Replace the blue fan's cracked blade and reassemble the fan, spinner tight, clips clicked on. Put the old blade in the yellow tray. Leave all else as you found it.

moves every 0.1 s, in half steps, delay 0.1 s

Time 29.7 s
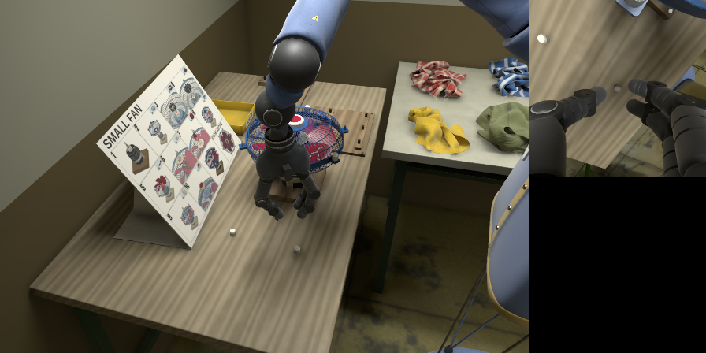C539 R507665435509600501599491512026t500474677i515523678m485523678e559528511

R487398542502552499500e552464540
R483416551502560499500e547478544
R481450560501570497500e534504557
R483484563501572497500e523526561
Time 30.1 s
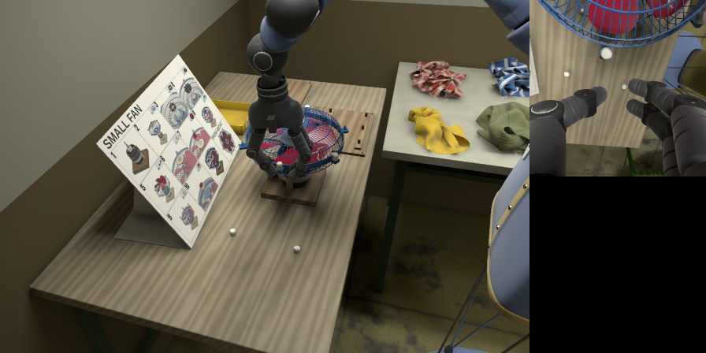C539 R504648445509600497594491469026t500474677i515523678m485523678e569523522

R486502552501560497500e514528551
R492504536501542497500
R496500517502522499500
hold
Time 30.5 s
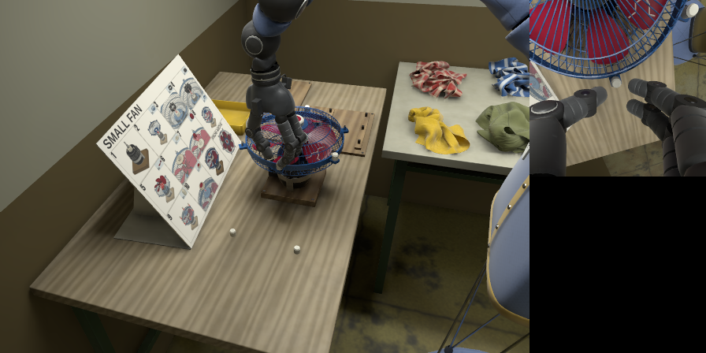C539 R502649454509599494579489440026t500474677i515523678m485523678e572528530

hold
R501514497
R499532498
R499538498
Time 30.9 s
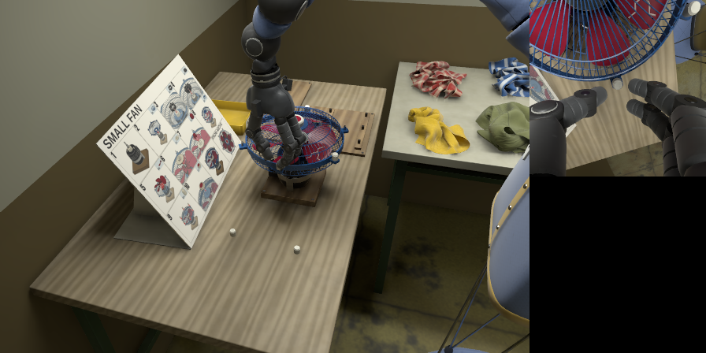C539 R502652454509599494579490439026t500474677i515523678m485523678e570530530

R499530498
R501516497
hold
hold
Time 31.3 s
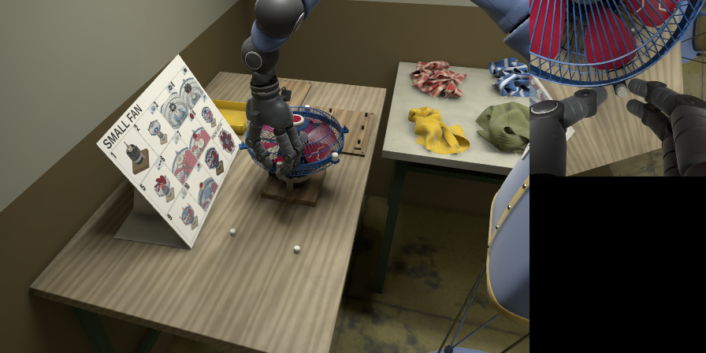C539 R501656454509599494579490440026t500475677i515523678m485523678e569532531

hold
Rt500504500i500497501m500496500
Rt500505500i500496501m500495500
Rt500505500i500496500m500495500
Rt500505500i500494500m500495500
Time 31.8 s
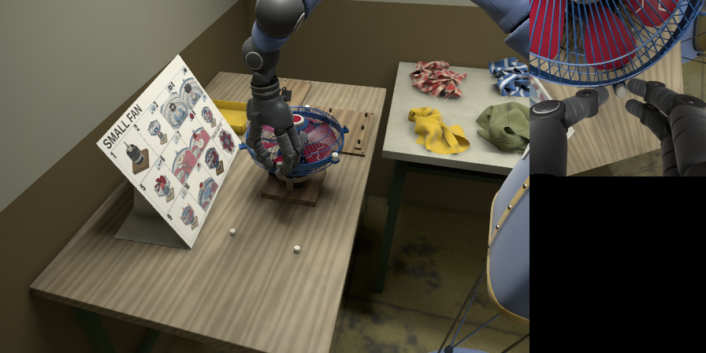C539 R501656454508599494579490440019t500479677i515520678m485520678e569532531

Rt500505500i500494500m500495500
Rt500505500i500499500m500495500
Rt500505500m500495500
Rt500505500m500495500
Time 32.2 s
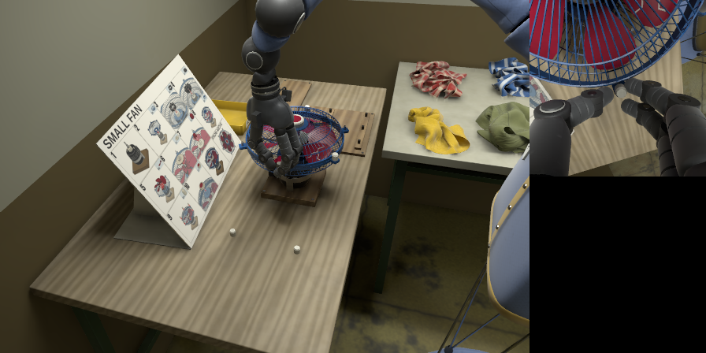C539 R502656454508599494579490440009t500484677i515518679m485514678e569532531

Rt500505500m500495500
Rt500500499m500494500
Rt500507496i500492497m500495497
Rt500521489i500480492m500485492
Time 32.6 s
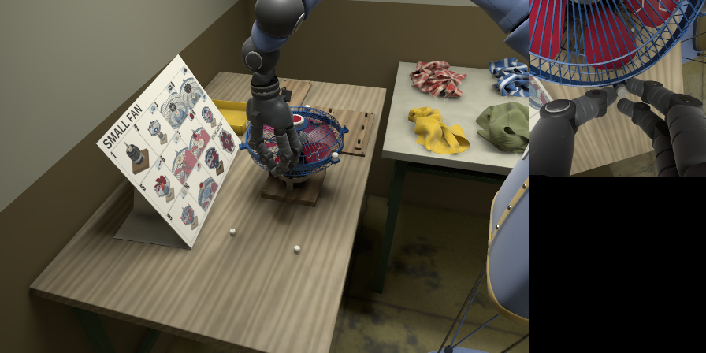C539 R501656454508599494579490440004t500487677i515519679m485508678e569532531

Rt500534480i500470486m500476486
Rt500535477i500468484m500477486
Ri500466483m500480488
R502496496t500533478
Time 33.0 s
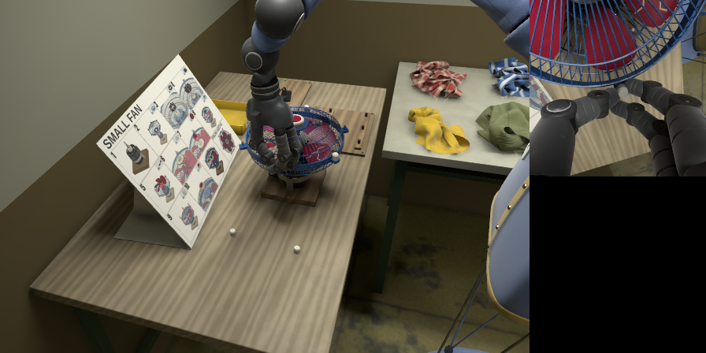C539 R501656455509599494579490440000t500492674i515518678m485500673e569532531

Rt500532479
hold
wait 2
R502494496
R502482496
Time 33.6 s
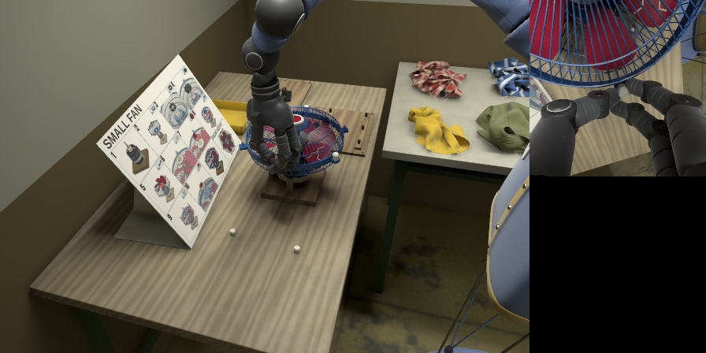C539 R502656454509599494579490440000t500492674i515518678m485500673e569532531

R501470497
R501462497
R501466497e512482497
R501480497
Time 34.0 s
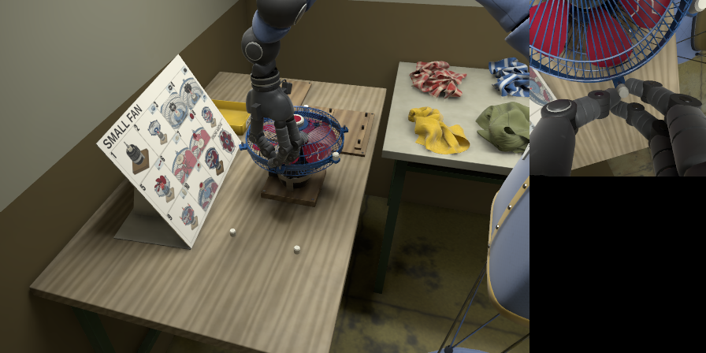C539 R502650454508599494579490440000t500493674i515518678m485500673e571529530

hold
Rt500531480i500465482
R502498499
hold
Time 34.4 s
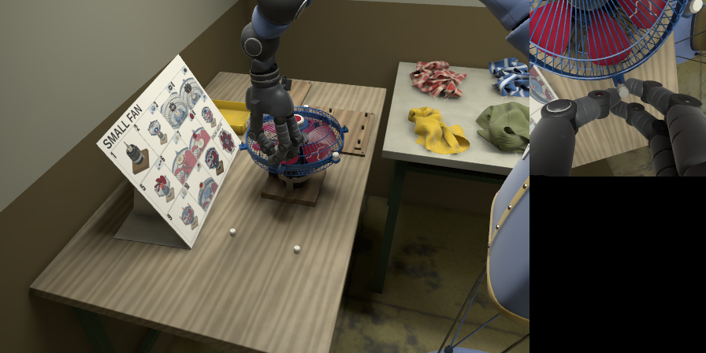C539 R502649454508599494579490440000t500493674i515518678m485500673e571528530

hold
R494496473500510500500
R489500445500520500500
R482530424500528500500
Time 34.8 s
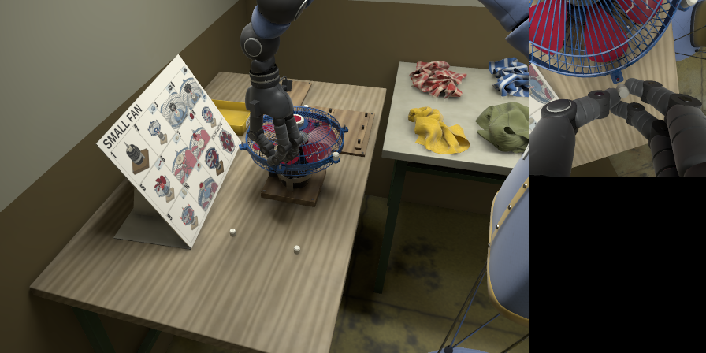C539 R500649449508599493575490434000t500493674i515518678m485500673e568529528

R482564416500532500500e436554470
R483596425498528501500e432568472
R487612439499522503500
R492620455499518503500
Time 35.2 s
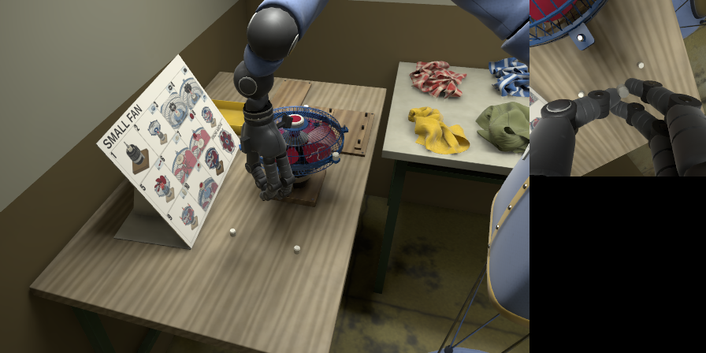C539 R496668435507599492560490420000t500493674i515518678m485500673e554542521

R494618461498514501500e446588490
R497604473498510501500e459574491
R500586486e470560493
R501556494499502503500
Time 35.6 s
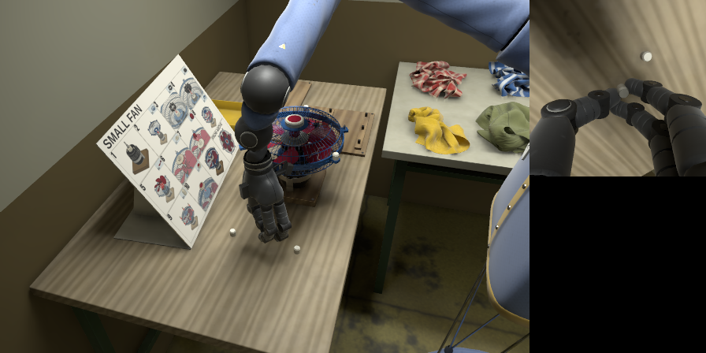C539 R495690429507599491554489416000t500493674i515518678m485500673e545557518

R501532497
R502516499t500530481i500464481
hold
hold
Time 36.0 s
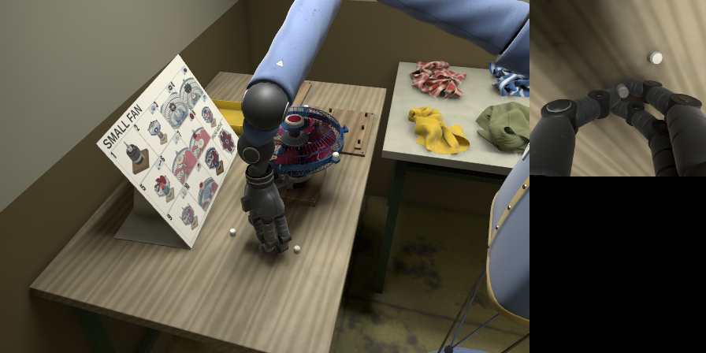C539 R495695429506599491553489416000t500493674i515518678m485500673e544561518

hold
Rt500523487i500472487m500485492
Rt500508496i500490496m500495497
Rt500499500i500501500m500501500
Rt500498500i500502500m500502500
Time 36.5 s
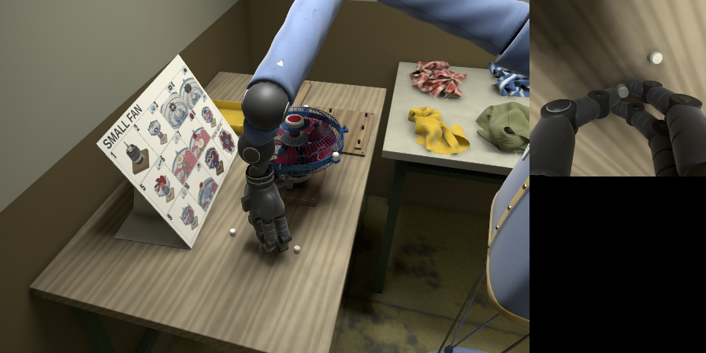C539 R495695429505599491553489416000t500491674i515519678m485501674e544561518

Rt500497500i500502500m500503500
Rt500496500i500503500m500504500
Rt500488501i500508499m500516502
Rt500487502m500517503
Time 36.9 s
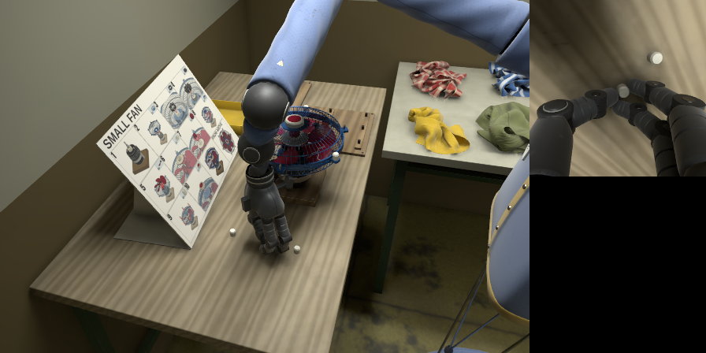C539 R495695429505599491553489416005t500487674i515524678m485507674e544561518

Rt500486503i500503500m500515504
Rt500488503i500498500m500509503
R501498497t500488503i500496500
R502482499t500489503
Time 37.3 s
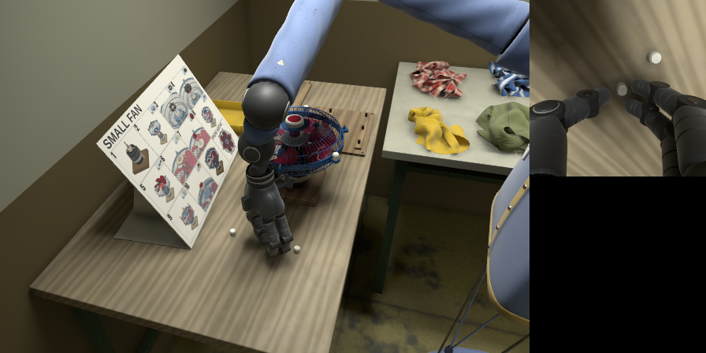C539 R495694429505599491553490416024t500477675i515526678m485522678e544560518

R502462499t500491503i500498500
R502434503500498500500t500500501m500501500
R504412509500496500500t500505499e530444509
R506390517500494500500e541430512
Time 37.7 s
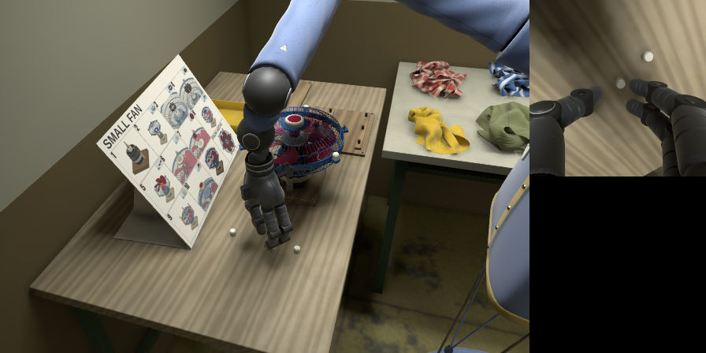C539 R496682430505599491554490417030t500471678i515524678m485523678e548552520

R510382522502492499500t500504499e549426516
R512382533502488499500e554428518
R514384543502484499500e562428522
R519392559502480499500e568432528
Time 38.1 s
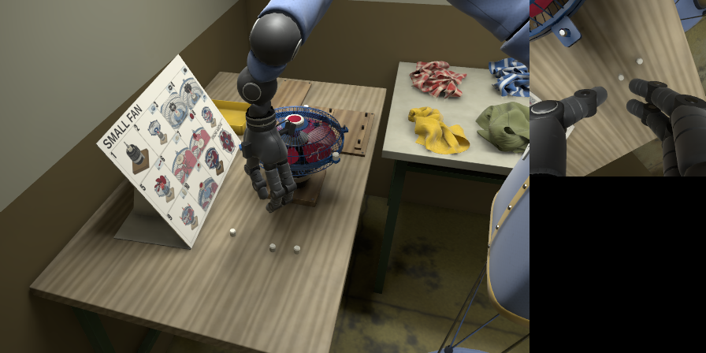C539 R498657437505600492561490422026t500475677i515524678m485523678e561536524

R522404571502476499500e571438533
R527418587502470499500e575446540
R531434599502466499500e578456543
R534452609502464499500e576466544
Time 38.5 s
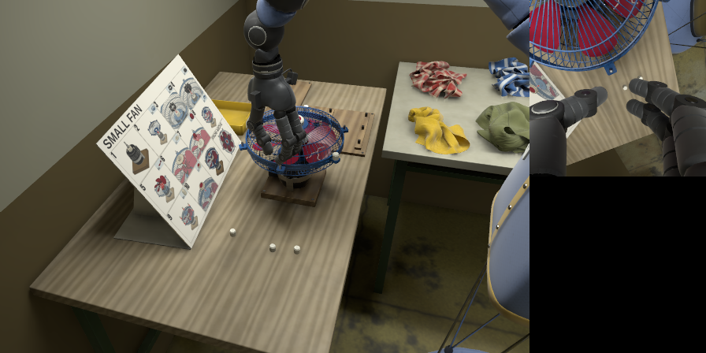C539 R504640456506600493576491436026t500475677i515524678m485523678e577524533

R535462613502464499500e575470542
R536474615502462499500e571478540
R536484615503462498500e567484538
R537492617503462498500e564490537
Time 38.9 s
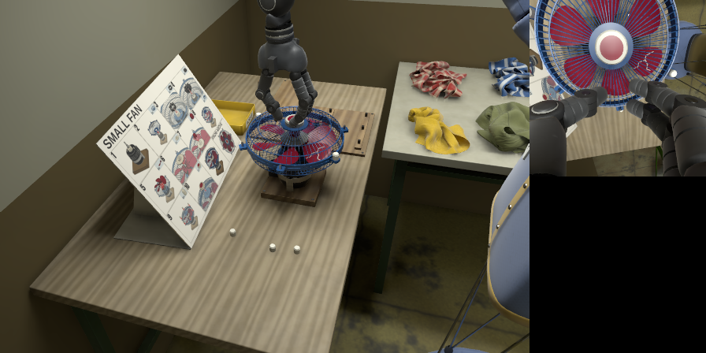C539 R511635480508600495591491459026t500475677i515524678m485523678e594519542

R538498618503460498500e563492538
R537510617502460499500e555500538
R535522613502462499500e550508537
R533540607503466498500e537518536
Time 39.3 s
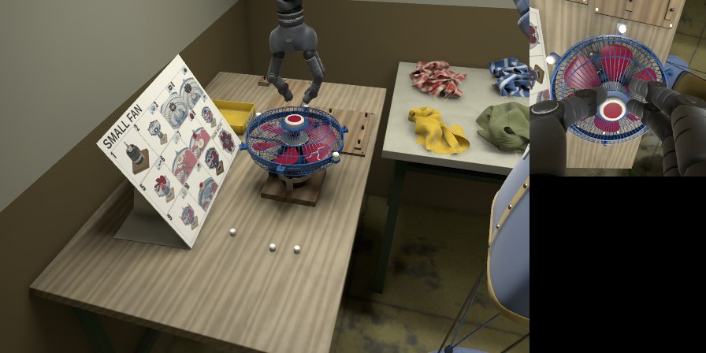C539 R519637505509600497599491486026t500475677i515524678m485523678e607518551

R529552593503470498500e524524534
R521552565502478499500e512526530
R514542541503486501500e503534531
R508522516e498528523
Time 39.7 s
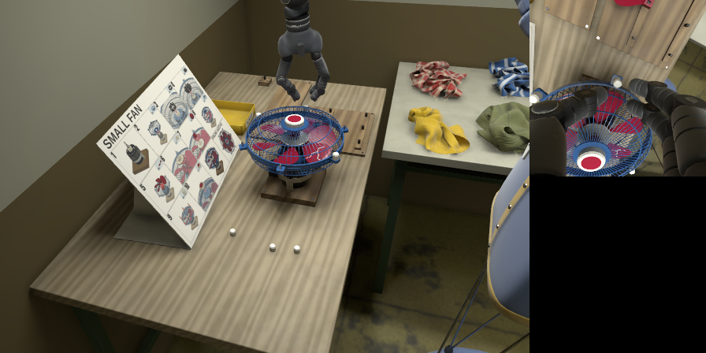C539 R523647521510599499599490503026t500475677i515524678m485523678e612524558

R504506502503498501500e497516509
hold
hold
hold
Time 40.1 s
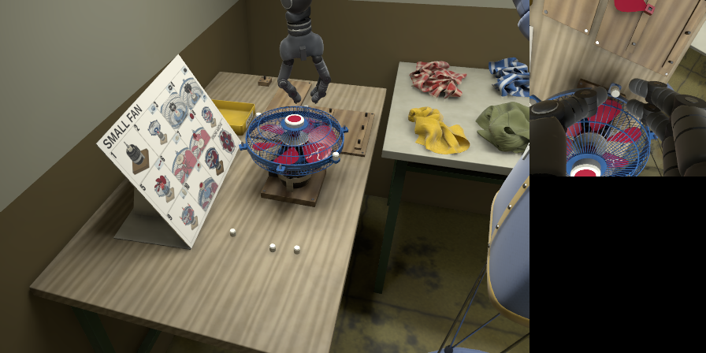C539 R524648521510600500599490504026t500475677i515524678m485523678e612525559

hold
R498516497
R495532496499500498500
R495538496
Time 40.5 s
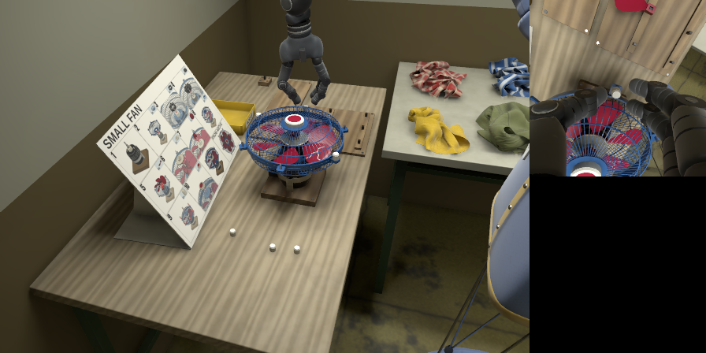C539 R523652521511599500599489504026t500475677i515524678m485523678e609527559

R498530497
R501516497
hold
hold
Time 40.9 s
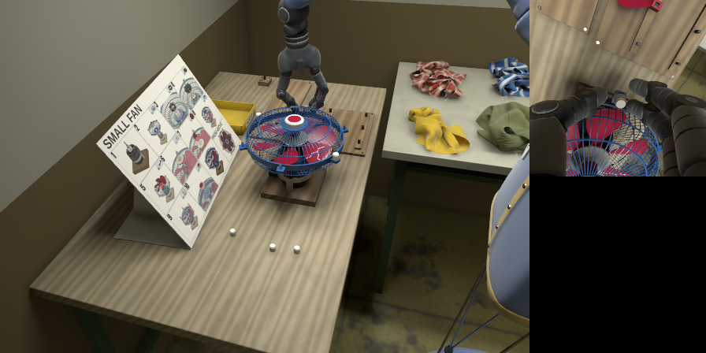C539 R523656521511599500599489504026t500475677i515524678m485523678e608530560

hold
Rt500505500i500496500m500496500
Ri500495500m500495500
Rt500505500m500495500
Rt500505500i500495500m500495500
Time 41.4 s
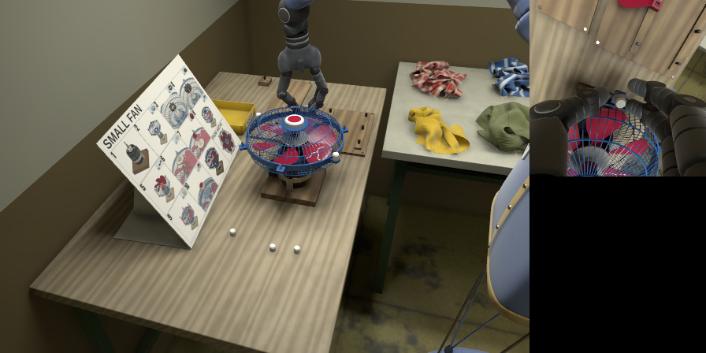C539 R523656521511599500599489504018t500479677i515520678m485520678e608530560

Rt500505500i500495500m500495500
Rt500505500i500495500m500498500
Rt500505500i500495500m500500499
Rt500505500i500495500m500500499
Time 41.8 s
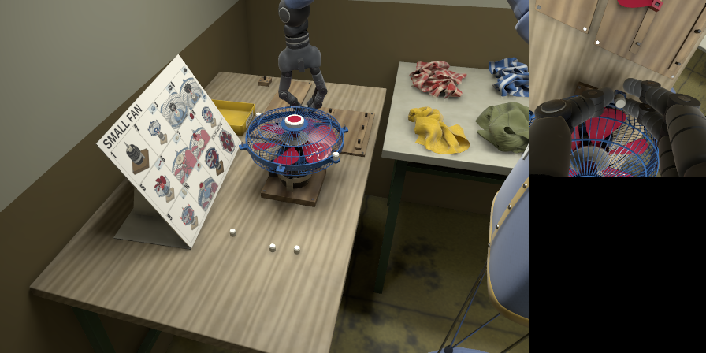C539 R523656521511599500599489504009t500485677i515515678m485518679e608530560

Rt500505500i500495500
Rt500500499i500495500
Rt500502499i500498500
Rt500516492i500490495m500488495
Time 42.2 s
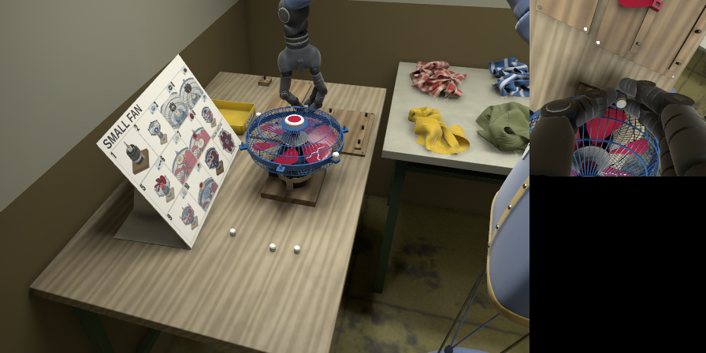C539 R523656521511599500599489504005t500487677i515509678m485519678e608530560

Rt500530484i500480489m500477490
Rt500538475i500473484m500468484
Rt500531481i500482490m500470487
Rt500525485i500487493m500474488
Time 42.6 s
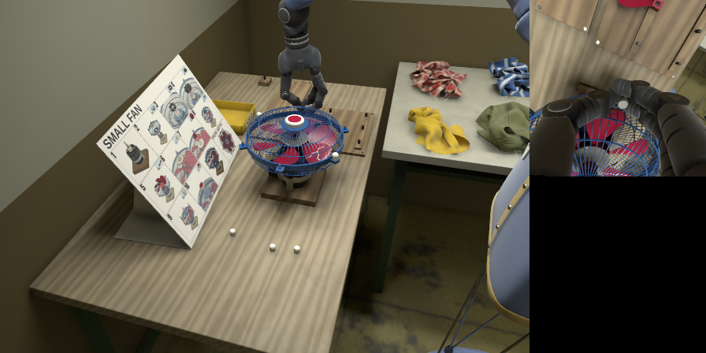C539 R523657521511599500599489504000t500493675i515501674m485519678e608530560

Rt500519490i500492496m500478491
Rt500514493i500496498m500482493
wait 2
R501494497
R501482497
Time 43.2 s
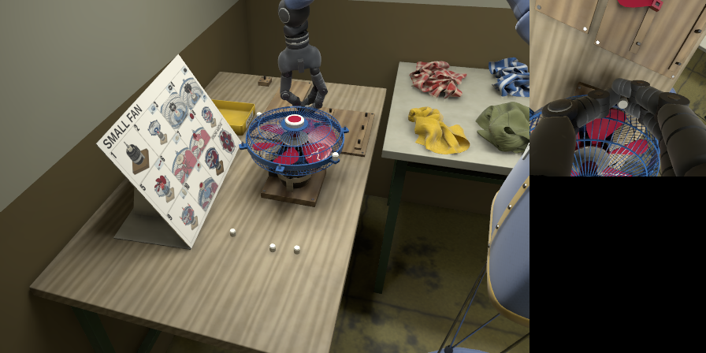C539 R523656521511599500599489504000t500492675i515502674m485519678e608530560

R501470497
R502462496e509480492
R502466496e506482491
R501476497e502492496
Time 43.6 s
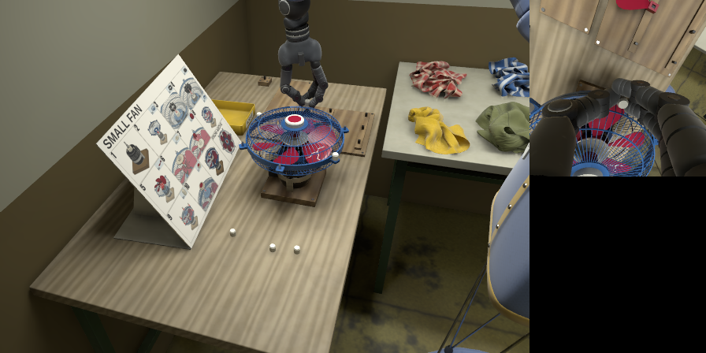C539 R523650521510599500599490504000t500492675i515502674m485519678e610526559

hold
hold
hold
R495478482502498499500
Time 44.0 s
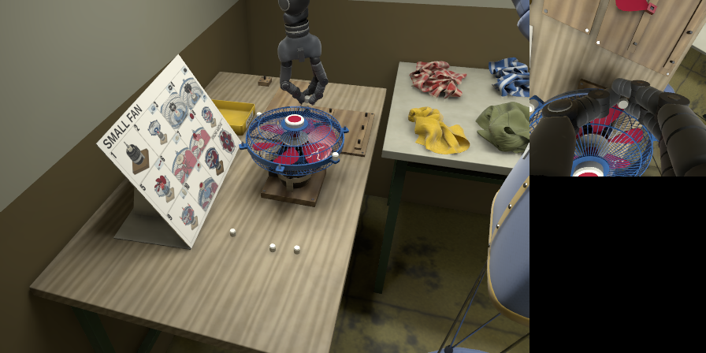C539 R523649522511599500599489504000t500492675i515502674m485519678e610526559

R487456465503494501500
R473440436501490502500
R464438414500486500500e461466447
R454450394500482500500e442466432
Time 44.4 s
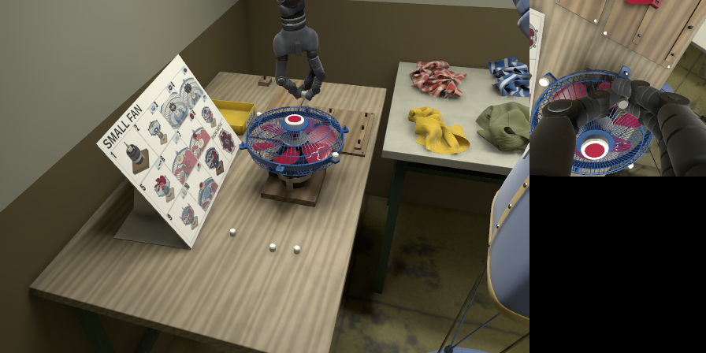C539 R517639510510599501599490511000t500492675i515502674m485519678e605519550

R450468385500480500500t500518491i500492496m500478491e432476432
R449486383500480500500t500516492i500493497m500480492e426488433
R448496382498480501500e423496433
R448504382498480501500t500518491i500492496m500478491e421502429
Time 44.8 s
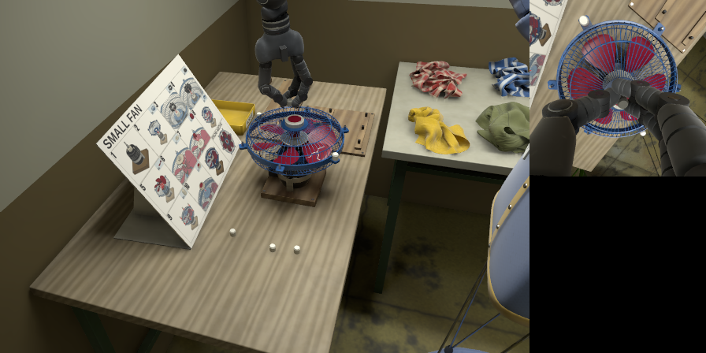C539 R506635486510599503596489525000t500492675i515502674m485519678e590515534

R449512380498480501500t500522488i500489494m500475489e422508427
R450524382498480501500t500525486i500486492m500472487e419516426
R451532384498480501500t500528483i500483491m500469485e419522426
R452546388498482501500t500531480i500481489m500466483e417530427
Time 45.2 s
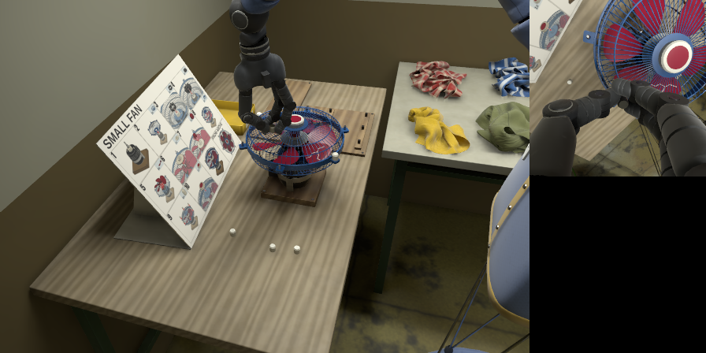C539 R495640461510599505591489539000t500493675i515501674m485519678e572516517

R456560398498484501500t500532479i500480488m500465482
R460580409498484501500m500464482
R467594423499488503500
R474606438499490503500
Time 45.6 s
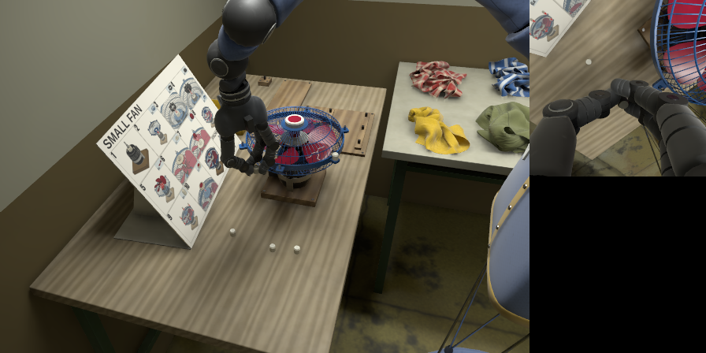C539 R486656442510599506586488549000t500493675i515500674m485519678e556526502

R481612453499492503500e438570466
R489620472
R495622484499498503500
R498608494
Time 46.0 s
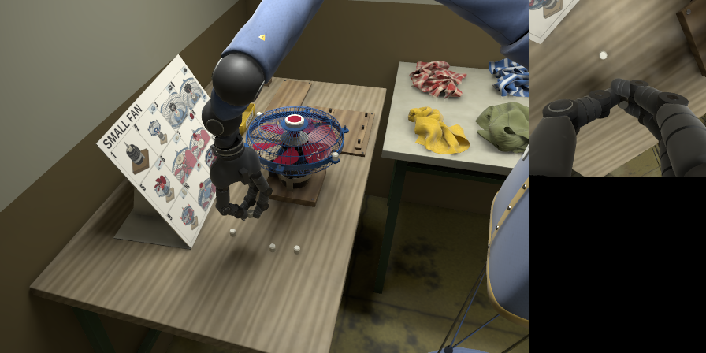C539 R483681435510599506584488553000t500493675i515500674m485519678e543542497

R502584499
R503556501
R503532498
R502512499t500528484i500484491m500467484
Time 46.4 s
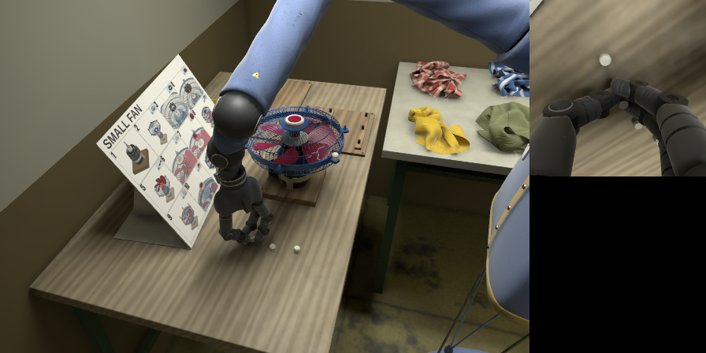C539 R483695435509599506584489553000t500493675i515500674m485519678e539551497

Rt500523487i500488493m500471486
R502502499t500517492i500492496m500475489
Rt500519490i500490495m500473488
Rt500516492i500491495m500478491
